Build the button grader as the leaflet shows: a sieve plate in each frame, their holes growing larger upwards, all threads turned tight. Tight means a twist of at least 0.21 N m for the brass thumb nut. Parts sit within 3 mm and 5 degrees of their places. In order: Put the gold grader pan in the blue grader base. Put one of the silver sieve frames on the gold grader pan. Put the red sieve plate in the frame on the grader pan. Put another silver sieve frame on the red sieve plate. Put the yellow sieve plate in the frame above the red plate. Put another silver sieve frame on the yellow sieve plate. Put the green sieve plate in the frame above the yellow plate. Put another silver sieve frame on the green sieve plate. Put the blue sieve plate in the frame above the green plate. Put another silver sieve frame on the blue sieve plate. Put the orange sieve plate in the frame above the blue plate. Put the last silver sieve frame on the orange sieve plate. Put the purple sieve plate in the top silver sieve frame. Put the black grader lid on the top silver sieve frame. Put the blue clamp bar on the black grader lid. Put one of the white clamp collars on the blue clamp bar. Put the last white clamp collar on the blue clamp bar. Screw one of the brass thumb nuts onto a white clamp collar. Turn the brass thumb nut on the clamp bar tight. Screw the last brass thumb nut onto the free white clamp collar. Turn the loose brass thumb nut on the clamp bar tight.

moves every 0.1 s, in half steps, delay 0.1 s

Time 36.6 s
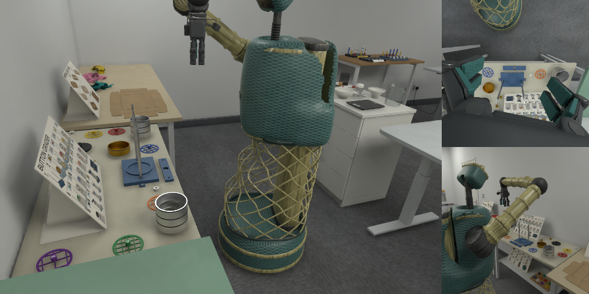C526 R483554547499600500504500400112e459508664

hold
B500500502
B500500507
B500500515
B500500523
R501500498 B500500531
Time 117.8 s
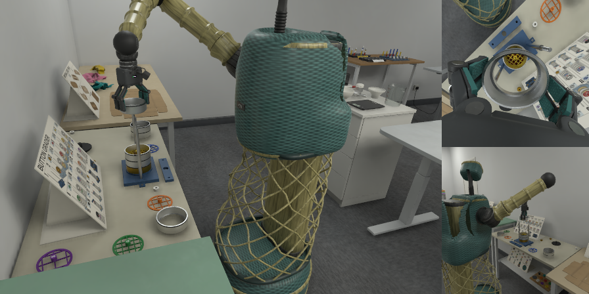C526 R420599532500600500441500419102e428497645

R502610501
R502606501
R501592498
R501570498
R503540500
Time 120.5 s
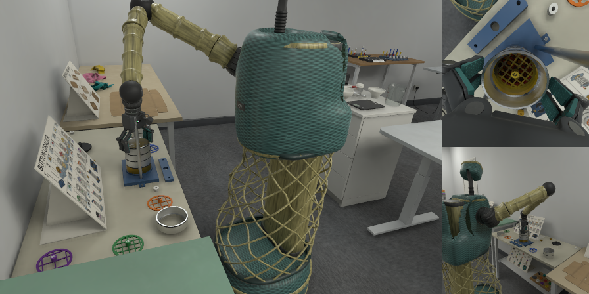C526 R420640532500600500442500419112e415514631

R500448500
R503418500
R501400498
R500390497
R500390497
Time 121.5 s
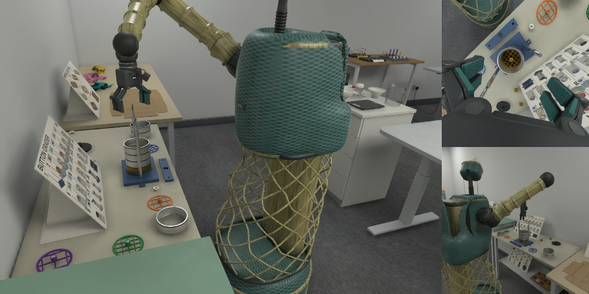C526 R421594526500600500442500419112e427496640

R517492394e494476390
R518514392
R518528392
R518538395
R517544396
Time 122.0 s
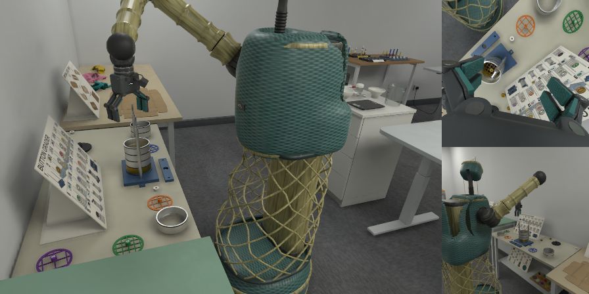C526 R426595498500600501442501419112e425491612

R519548398
R519548398
R517548399e502526392
R517548399
R517548399
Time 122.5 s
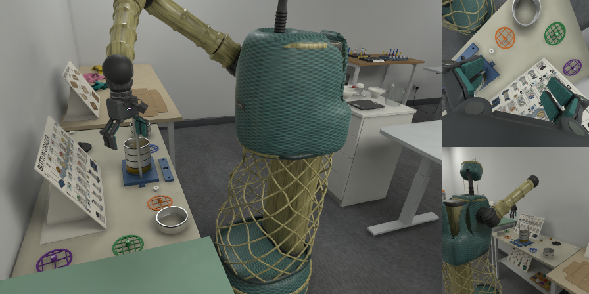C526 R431608468501600501442501419112e424499576

R516550401
R515552402
R516556404e517548402
R515564408
R514570412
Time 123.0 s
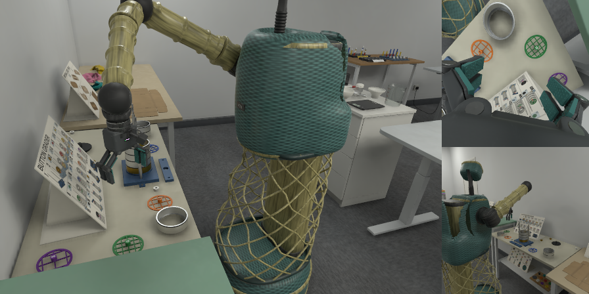C526 R435620444501600501442501419112e426509555

R512580421
R510588432
R508596447e516566435
R505598463e514562446
R503582481e506552465
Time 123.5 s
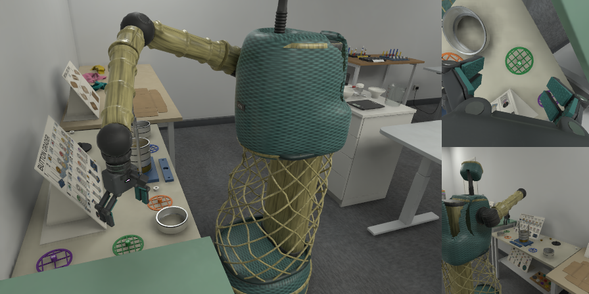C526 R438643426501600501442501419112e431527534

R500560494e499538483
R497530500e498518493
R500510500499500502500e500506497
R500500500
hold
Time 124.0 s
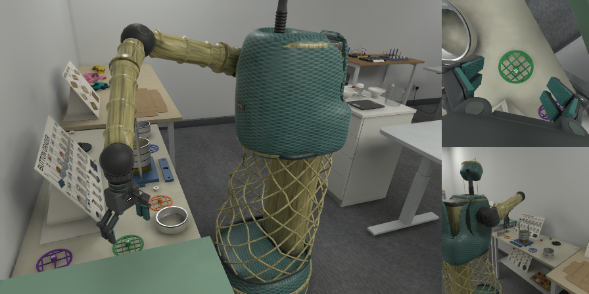C526 R439653424500600500442500419112e431536528

hold
hold
hold
R499500502
hold
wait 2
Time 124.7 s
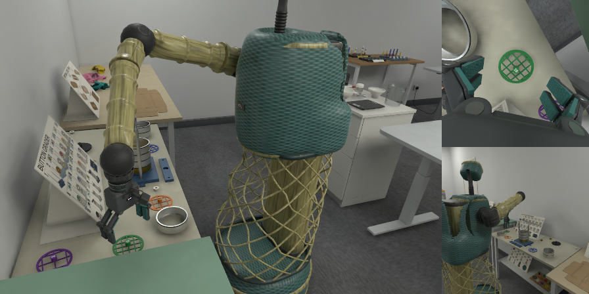C526 R438653425500600500442500419112e431536529

R498516499500500500460
R496532499500500500460
R494544500500500500460
R496546502500500500460
R499538502500500500474
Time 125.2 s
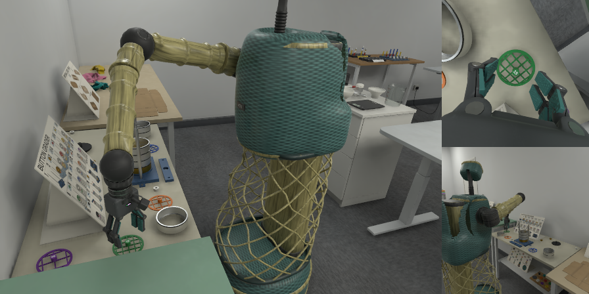C526 R437659424500600500442500419068e431540528

R500528500
R501514498
hold
hold
hold
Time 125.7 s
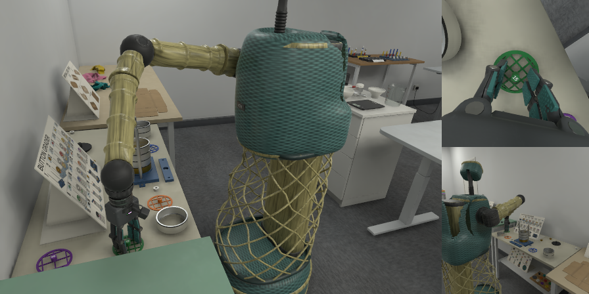C526 R437665424500600500442500419042e431544526

R500500500500500500460
R500500500500500500460
R500500500500500500460
hold
hold
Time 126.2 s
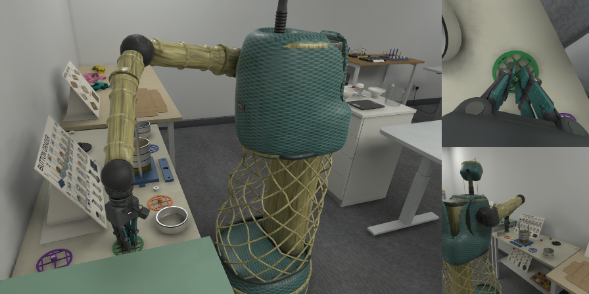C526 R437665425500600500442500419011e431545526

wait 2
R500498500
R500492500
R500474500
R500452500
R500422500e504446514
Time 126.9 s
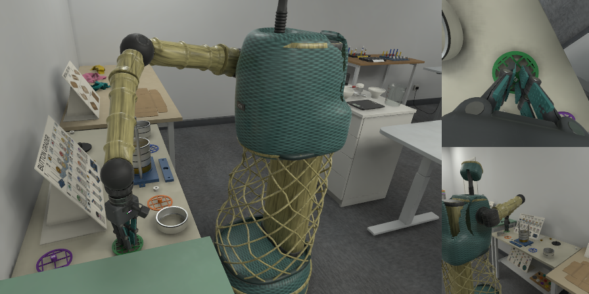C526 R437663424500600500442500419010e431543527

R499400502
R499388504
R499390510
R496394523e500432540
R493398539e497428553
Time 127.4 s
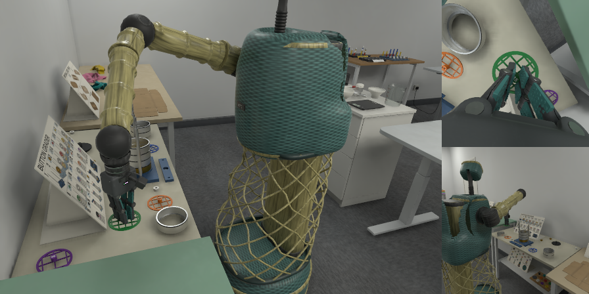C526 R437638426500600500442500419010e431527533

R492406556
R489416572
R486428582
R485436589
R485444595e486448593
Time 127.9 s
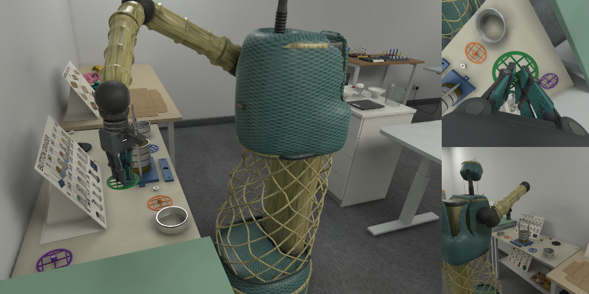C526 R435614441500600499442499419010e428509552

R484450599e489452596
R484456602e490458602
R483462604
R482466605
R482468605
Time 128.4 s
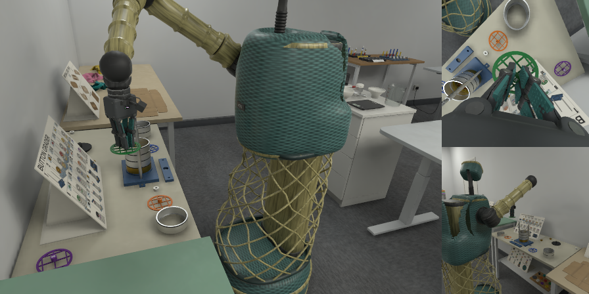C526 R430601468500600499442499419010e425497579

R482468608
R483468606e505480609
R483468606e509482610
R483468606
R483468606
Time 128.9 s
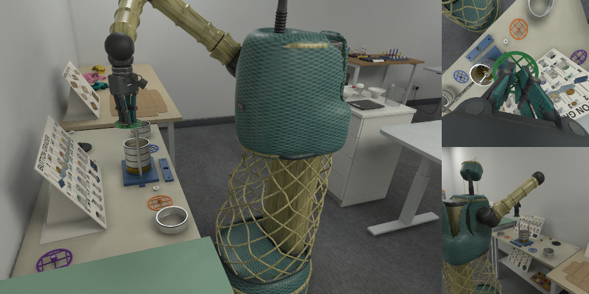C526 R425591499500600499442499419010e426491615

R482470605
R483478606
R485494605
R486532585
R489572559
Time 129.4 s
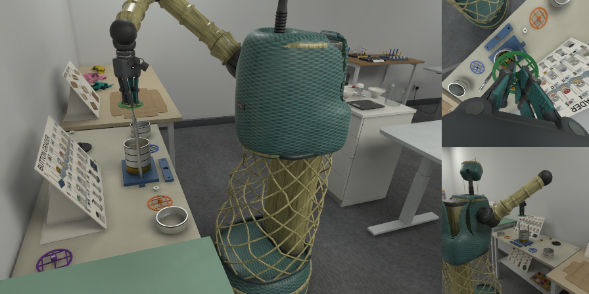C526 R421586526499600499442499419010e429495643

R494600529
R498608512
R500608503
R502604501
R502582501
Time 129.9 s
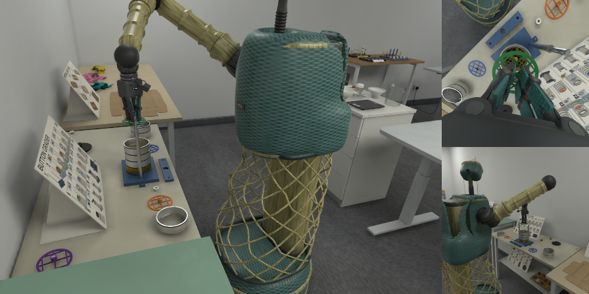C526 R420610532500600501442500419010e423503642

R503556500
R501528498
hold
R501498498
hold
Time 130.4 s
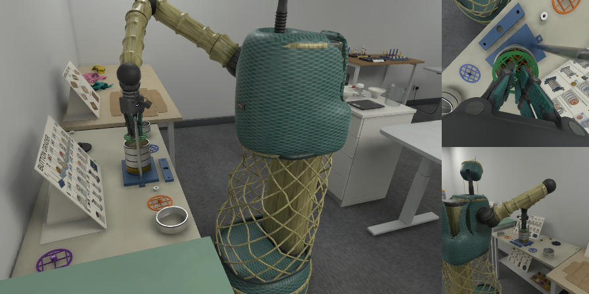C526 R420623532500600500442500419010e419508638

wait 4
R501498498
hold
R501500498
hold
hold
R501516498
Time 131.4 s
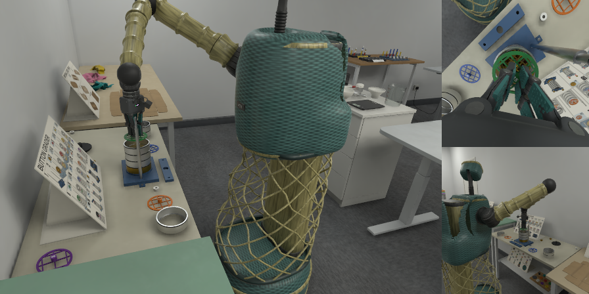C526 R420623532500600500442500419010e419507637

R503532500
R502540501
R500538500
R500536500
R503532500
